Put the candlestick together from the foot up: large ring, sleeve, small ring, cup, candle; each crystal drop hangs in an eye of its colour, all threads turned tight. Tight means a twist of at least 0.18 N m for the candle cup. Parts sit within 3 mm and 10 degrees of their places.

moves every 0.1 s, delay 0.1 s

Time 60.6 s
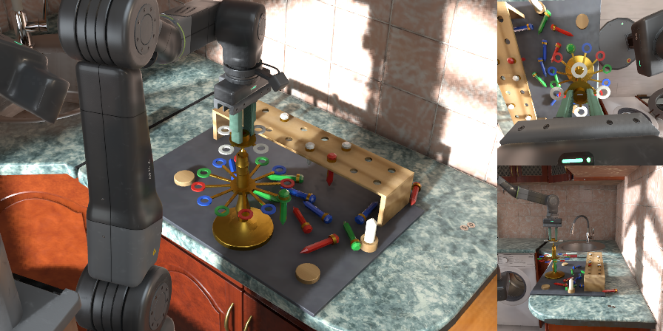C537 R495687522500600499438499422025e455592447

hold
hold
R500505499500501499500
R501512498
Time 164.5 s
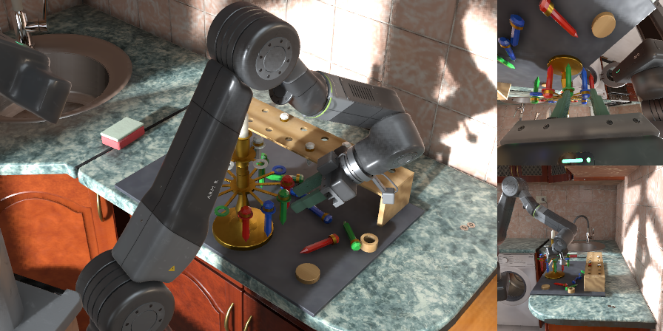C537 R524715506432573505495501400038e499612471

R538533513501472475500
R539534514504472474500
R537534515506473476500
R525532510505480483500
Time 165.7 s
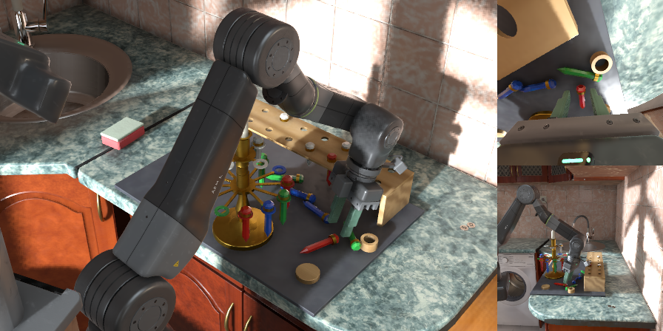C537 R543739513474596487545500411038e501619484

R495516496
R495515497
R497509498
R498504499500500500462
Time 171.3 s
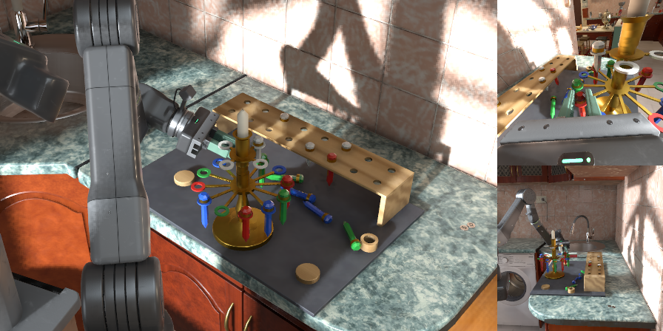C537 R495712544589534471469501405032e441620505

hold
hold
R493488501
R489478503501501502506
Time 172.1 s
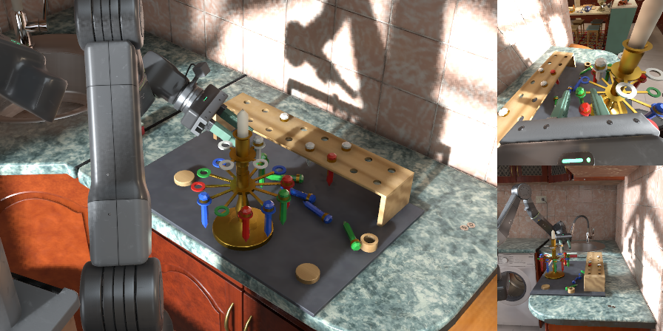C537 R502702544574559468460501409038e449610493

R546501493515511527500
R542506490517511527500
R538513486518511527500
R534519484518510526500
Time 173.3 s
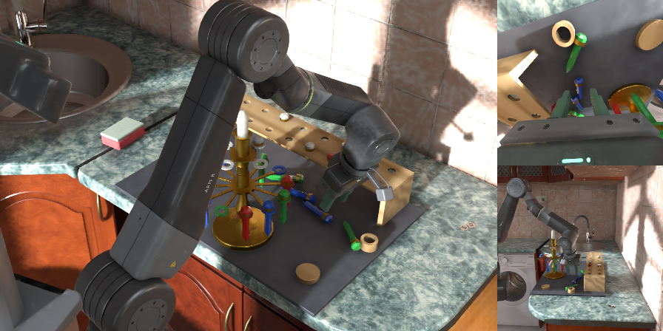C537 R543733524475591533421500439038e499613474

R498515502504502503500
hold
hold
hold
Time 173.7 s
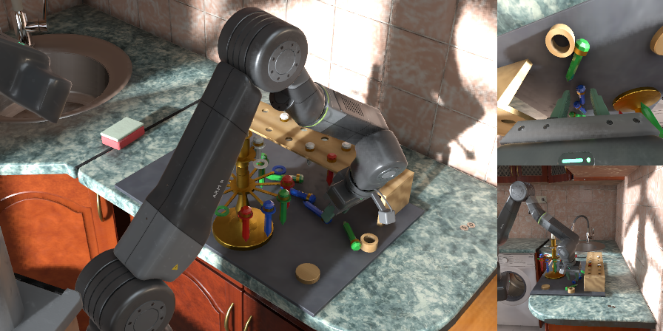C537 R543737525473589536420500440038e502615475

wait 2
R498499500
R497499500
R497499500
hold
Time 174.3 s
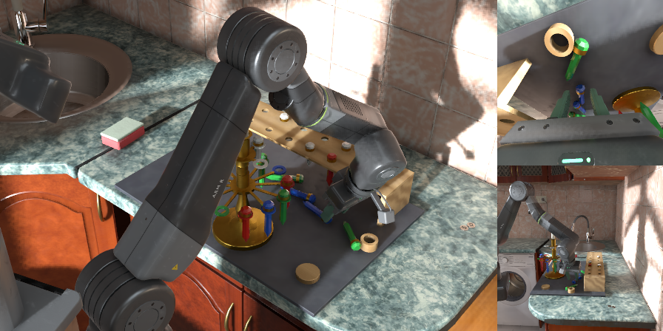C537 R542737525473589536420500440038e502615475

hold
R496506503
R494513506
R493515506
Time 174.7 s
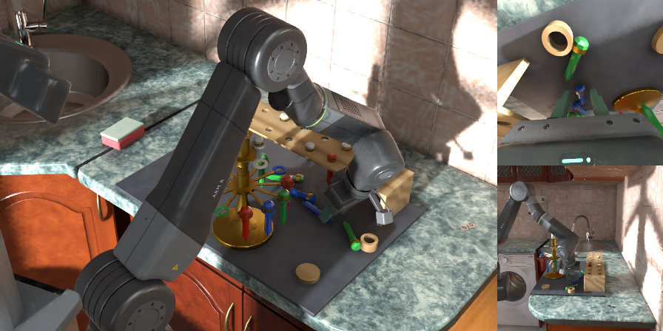C537 R541740526473589536420500440038e503617477

R495512505500499499500
R496507503
R498503501500500500462
hold
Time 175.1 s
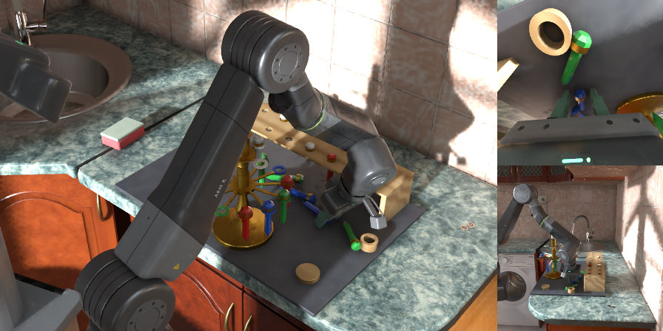C537 R540744528473589536420500440038e504618479

R499500499
hold
hold
hold
hold
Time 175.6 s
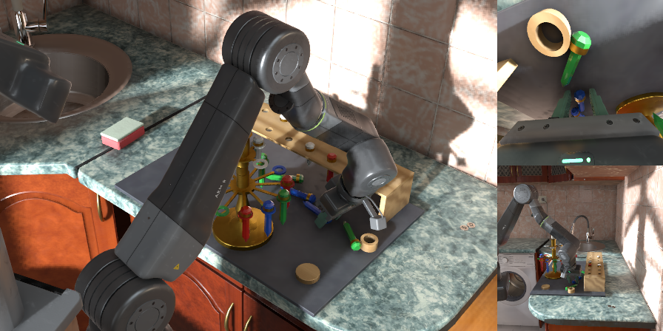C537 R540744528473589536420500440020e504619479

hold
R499497500
R498486500
R496474501
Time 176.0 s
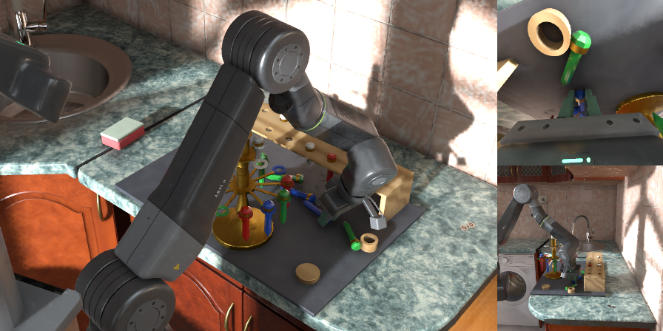C537 R540742528473589536420500440020e503617478

R489464503
R482458506
R476455509
R473456511
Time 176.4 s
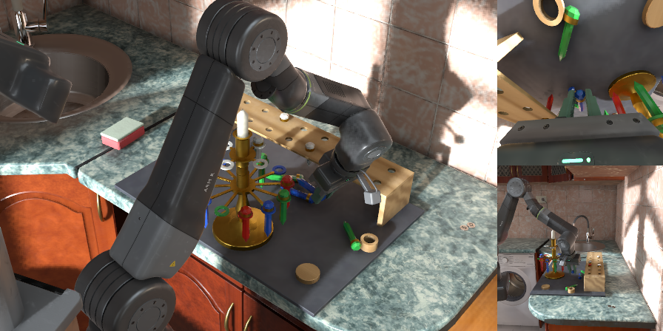C537 R533725531473589536420500440020e491608473

R471457511499500499500
R472457511496500497500
R473459508490500493500
R476464506483500488500
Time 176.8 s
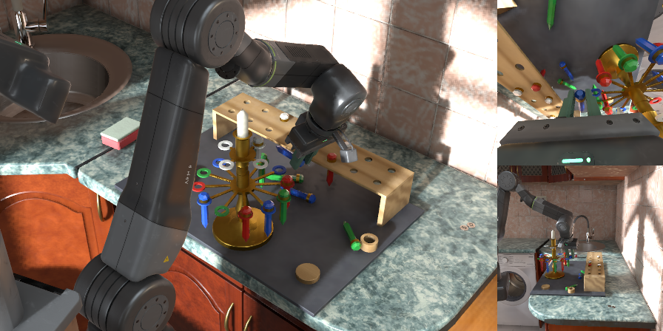C537 R521707535478593529420500440020e476600466

R482472503478500484500
R489480501476500482500
R494486499476500481500
R496489496475500481500
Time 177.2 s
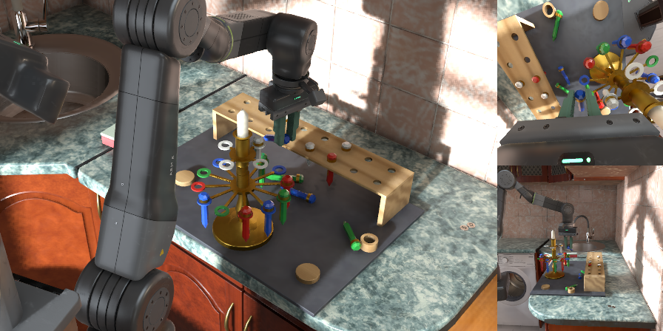C537 R516697536504600495420500440020e466600470

R498491495475500481500
R499492496475500481500
R498492496475500481500
R498491496475500481500
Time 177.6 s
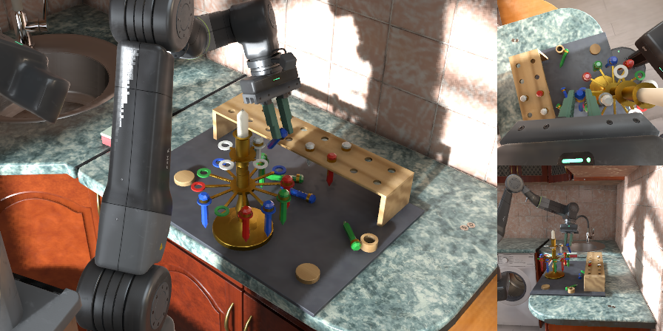C537 R515693535531586459420500440020e462605483

R498492496475500482500
R498493496476500482500
R498498497481500485500
R498502498486500490500
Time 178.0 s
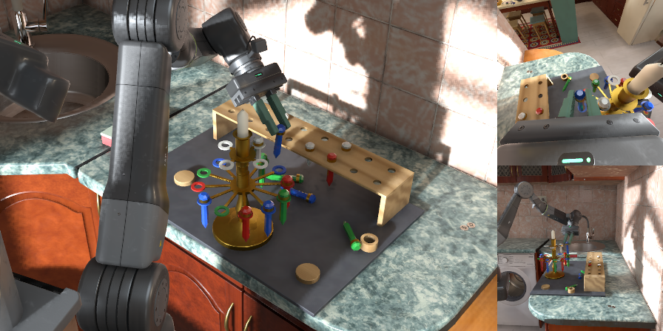C537 R514691534550557434420501440020e460613496

R500502498493500495500
R500501498498500498500
hold
R500500499
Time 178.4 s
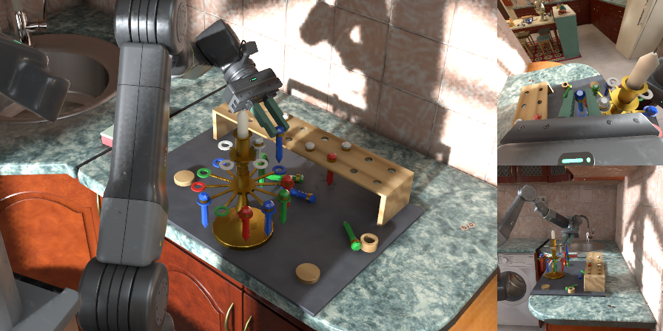C537 R514692534552550431420501440020e460616499

hold
hold
R501500498
hold
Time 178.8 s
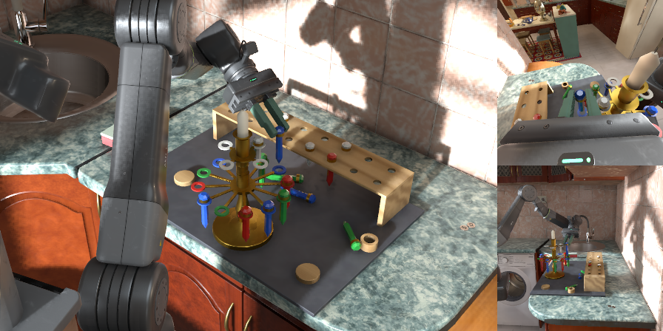C537 R514692534552550431420500440020e460616500

R501499498
hold
hold
hold
R500505498500500501500
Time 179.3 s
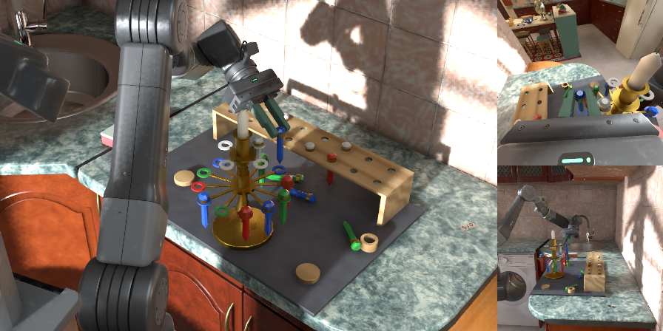C537 R514692533552550431420500440020e460616499

R501511498500500502500
R501517498500500502500
R500522499
R500524499
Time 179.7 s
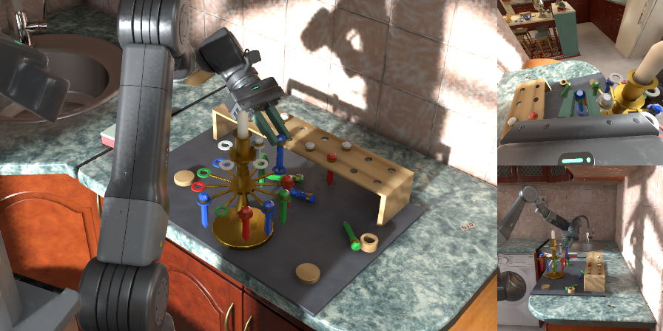C537 R514701533551551431420498440020e461618502

R500525499501500500500
R500524499
R500522499
R500516499
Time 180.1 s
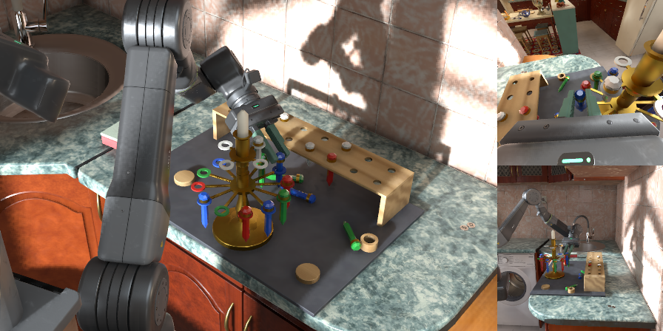C537 R515710533551551431420499440020e461622507

R500510499500500500512
R499504499
hold
R500499499
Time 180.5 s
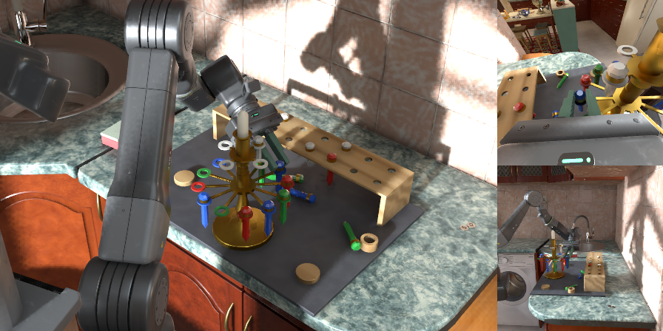C537 R514713533551551431420499440021e461624508

hold
hold
hold
hold
R496489504
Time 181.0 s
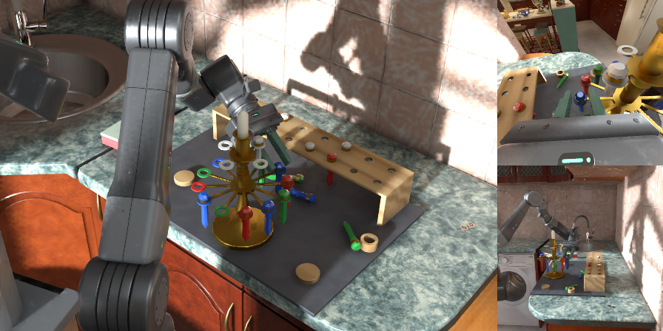C537 R515713533551551431420499440032e462624508

R496479508502499502506
R508481509511496507500
R523489507519493512500
R531499505523491515500
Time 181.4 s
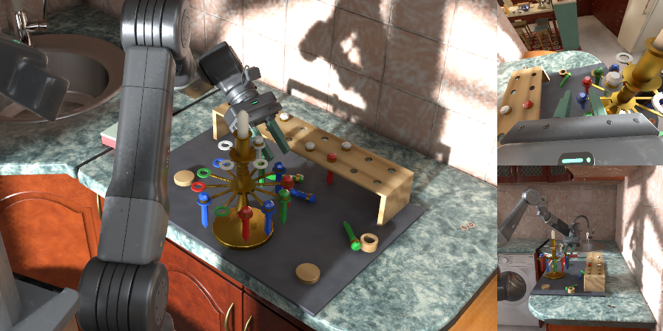C537 R516706537550562439422500437032e463616500

R531508503524490517500
R526517503524490518500
R520524504524490519500
R513530505524490519500
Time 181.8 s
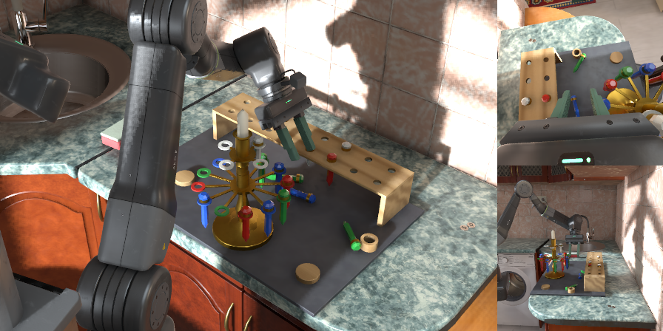C537 R529711539536589472432505427038e470609487

R508535505523490519500
R505537505522491520500
R504537505520491519500
R503532504514493513500
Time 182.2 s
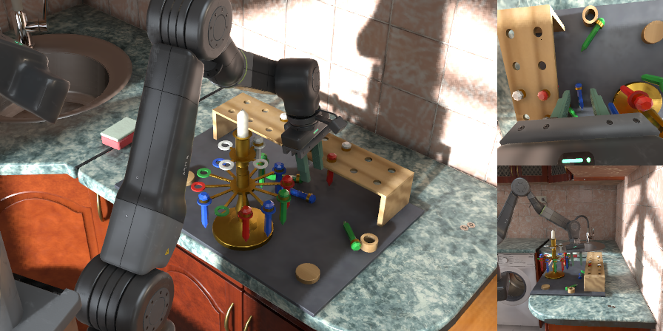C537 R532727541509599508440511421038e481610484

R500526504507497507500
R498514502503499503500
R499504500
hold
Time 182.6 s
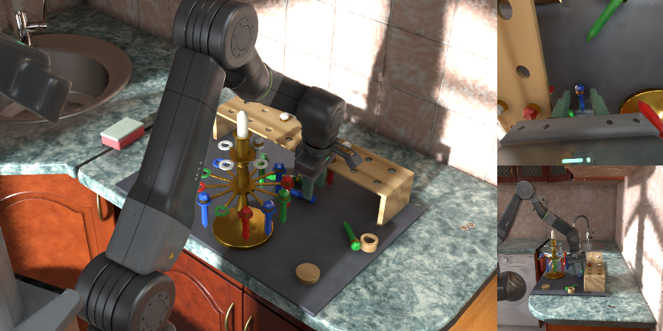C537 R533736543499598518443514419038e485613487

hold
hold
hold
R498499500
hold
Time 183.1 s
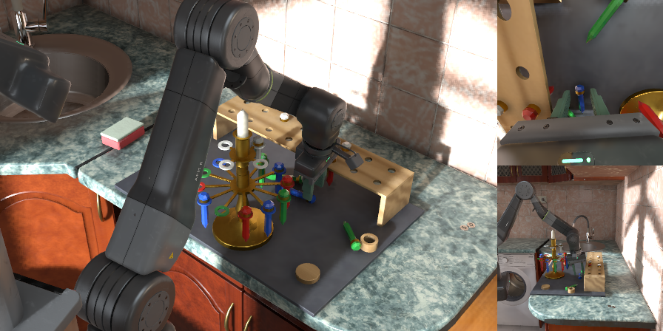C537 R533736543499598518443514419038e485613487

hold
R499499499
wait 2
R499507501
R499514503500499500500
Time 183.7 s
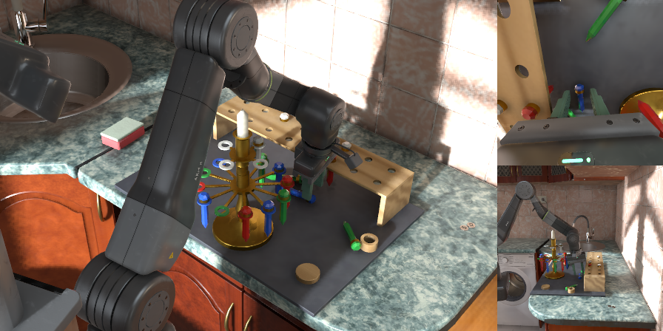C537 R533737543499598518443514419038e486614488

R499517503
R499514502
R499509501
R500503501500500500462
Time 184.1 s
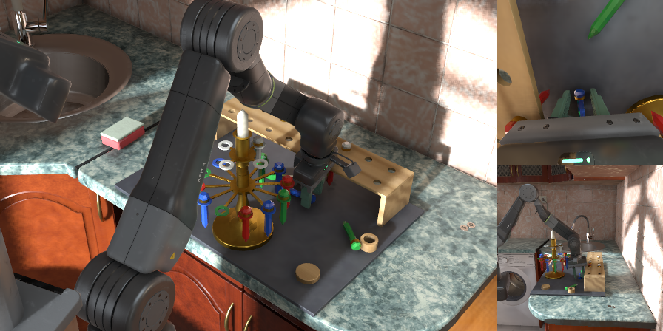C537 R533744545498598518443514419038e487617491

hold
hold
hold
hold
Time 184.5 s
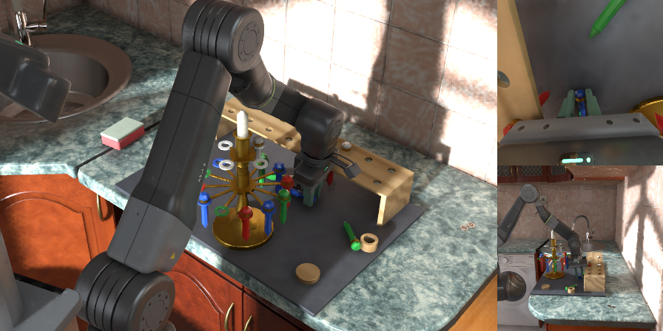C537 R533744545498598518443514419020e488618491

hold
R499497499
R499486499
R498472499499499498500
R495459497495496492500
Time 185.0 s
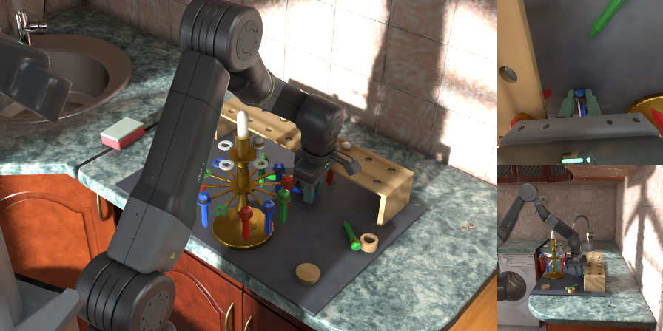C537 R533738545499599517444514418020e485615489

R492451496490494487500
R490446496487492482500
R490445496486491479500
R489445496487491477500
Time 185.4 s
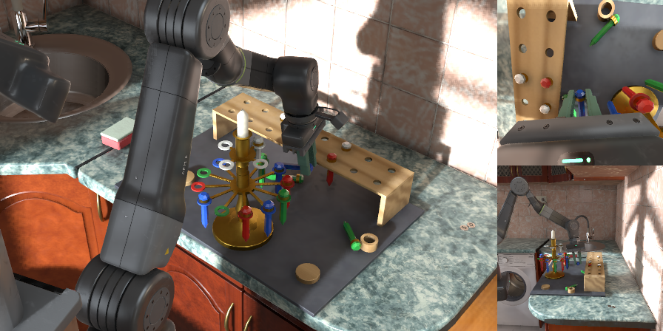C537 R529716543523597501457511410020e471606481

R487446496488491475500
R481448496489490473500
R474453497489489471500
R465463497489489470500
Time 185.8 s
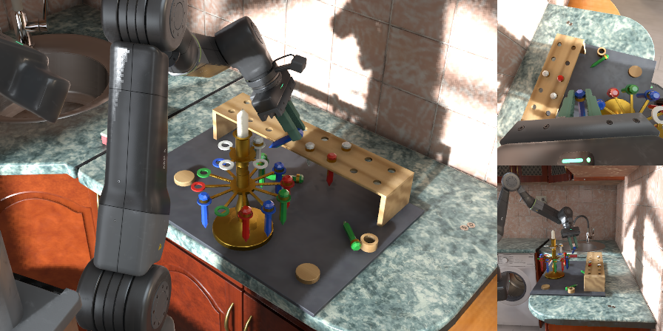C537 R521693542560580492475509404020e458600473

R458474497490489469500
R453487497492489471500
R450497497493490473500
R449502498495491474500
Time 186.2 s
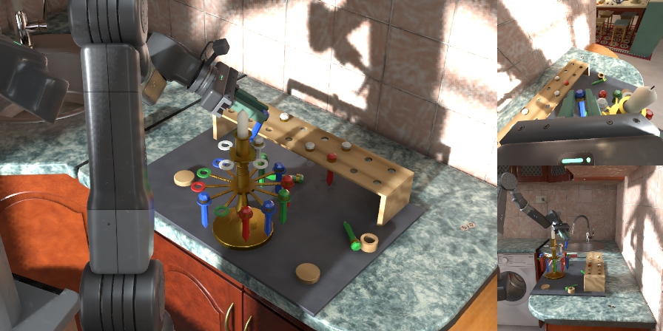C537 R501686541589546496494503400020e447600475

R451506498497492476500
R463511498498494482500
R478515498499496489500
R491511498499498495500
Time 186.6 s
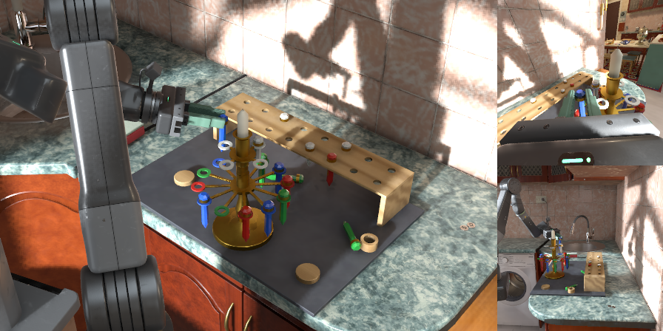C537 R484690541598519504504501400020e436606485

R498504498
hold
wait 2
R501500499
R502500499
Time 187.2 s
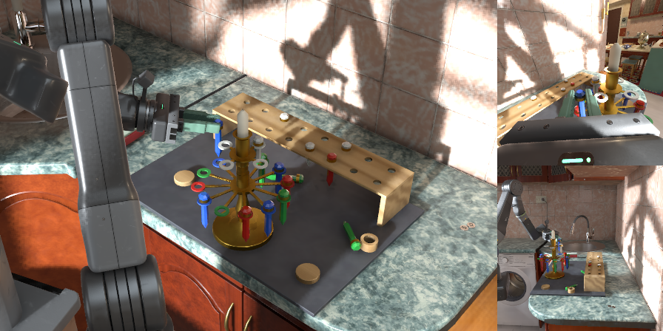C537 R483691541598518505505500400020e435607486

R502500498
hold
hold
hold
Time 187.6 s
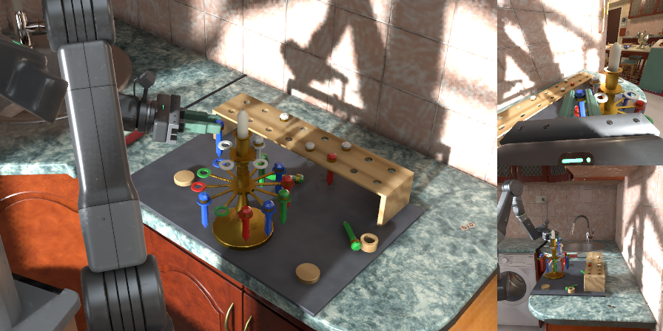C537 R484691540598518505505500400020e435607486

R500505500500501499500
R500511500
R500517500
R500521499
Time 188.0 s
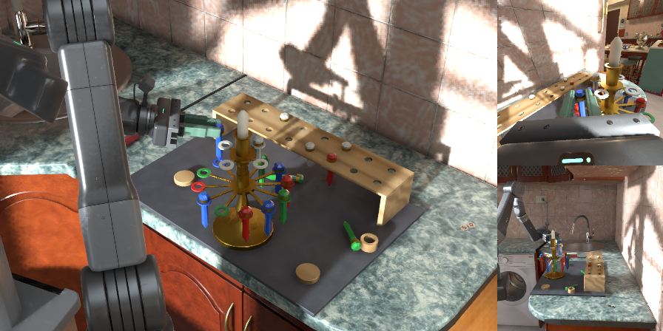C537 R484696541598517504504500400020e434610490

R500524499
R501525499
R501525499
R501523499
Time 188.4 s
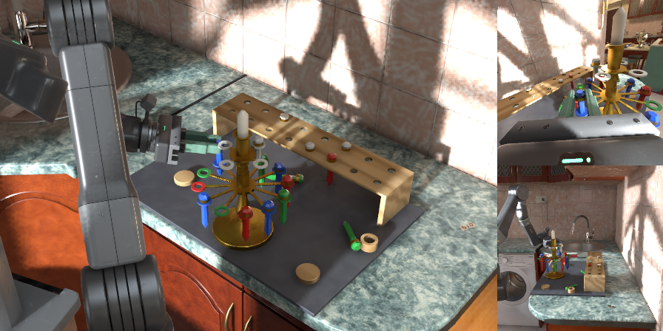C537 R484707541598517504504500400020e432616498

R500517499
R500510499501500500512
R500504499
R501501498
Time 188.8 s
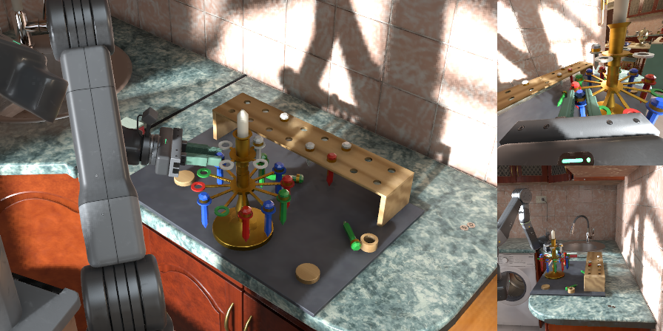C537 R483712541598517504504501400020e431620502

hold
hold
hold
hold
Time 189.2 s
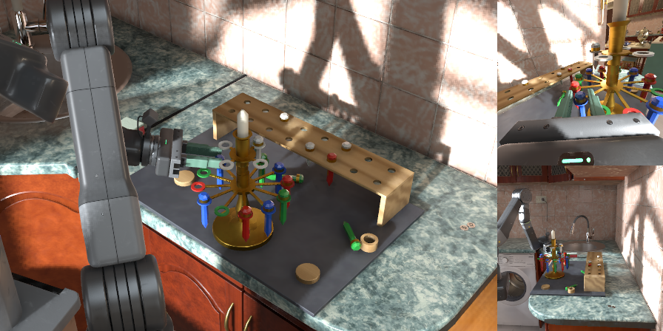C537 R484712541598517504504501400032e431620502

hold
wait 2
R493491499
R487485501500501501497
R488492512500503505500
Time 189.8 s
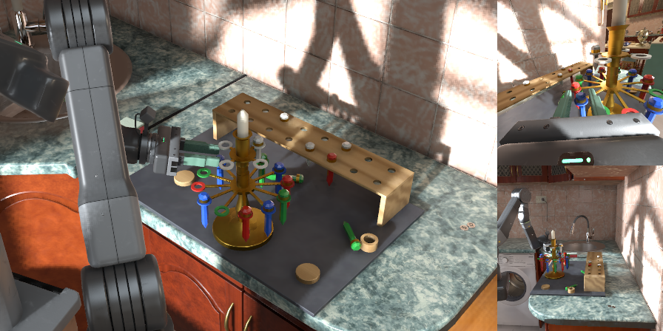C537 R481709541598518503503501400032e430618500

R494505525500504510500
R502518533500505513500
R509527535500506515500
R518530532500506516500
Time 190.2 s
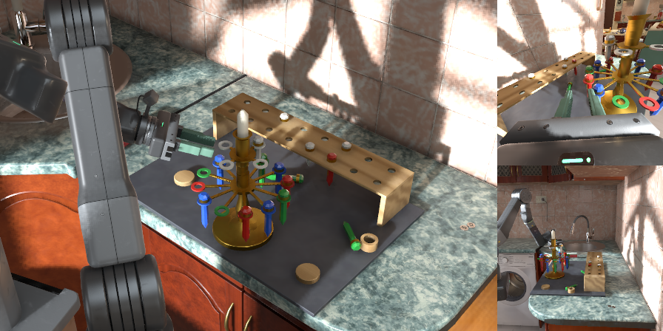C537 R481716554594535496495500400029e432622505

R524530528501506516500
R531528520502506516500
R536526513502506516500
R538524508502505514500
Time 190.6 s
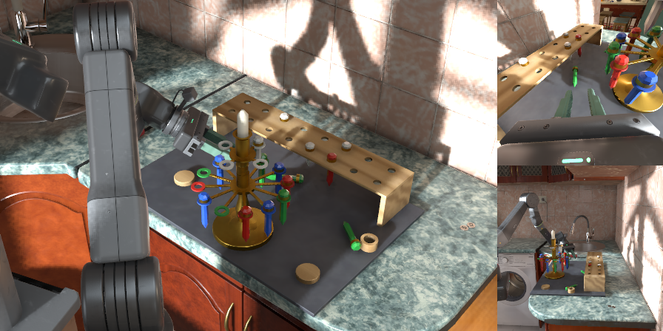C537 R493729564582556488485499401029e442627512

R536523505502504512500
R529519501502503508500
R521514498
R510508498501500501500
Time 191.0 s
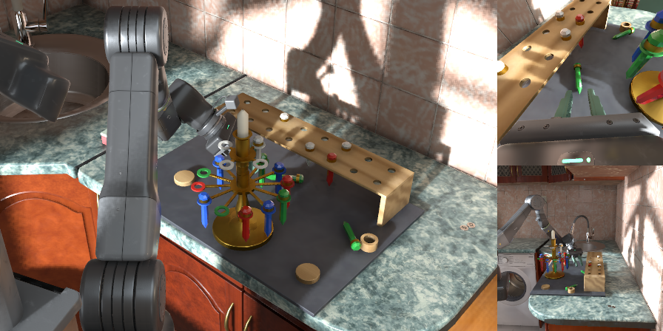C537 R507738566574566485481500402029e452630515

hold
hold
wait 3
R500498499
hold
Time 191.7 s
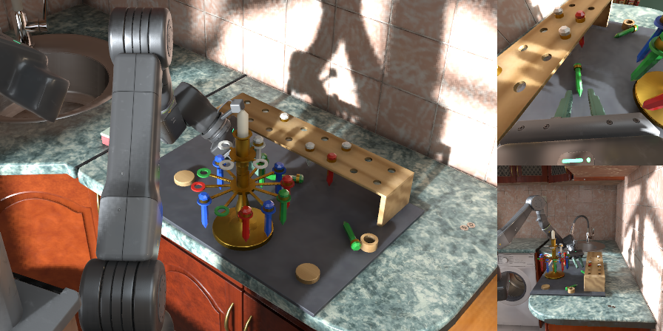C537 R507738566573566486481500402029e453631515

hold
hold
R506505498
R512510497500499500500
R514512497
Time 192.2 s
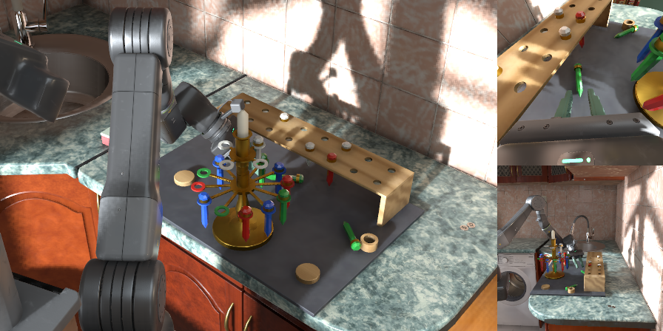C537 R509739565574566486481500402029e454632516

R512510498500499500500
R507506498
R503503498500500500471
hold
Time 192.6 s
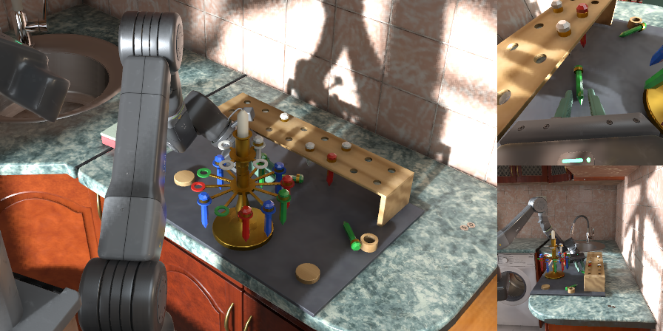C537 R513743565574566487482500402029e457634517

hold
hold
hold
hold
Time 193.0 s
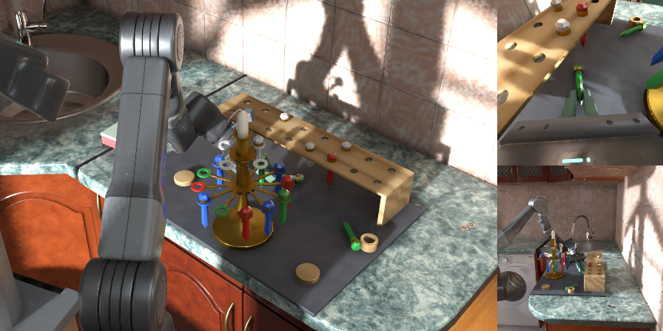C537 R513744565574566486482500402013e457634517

R500497499
R499486499
R494476497
R478478491
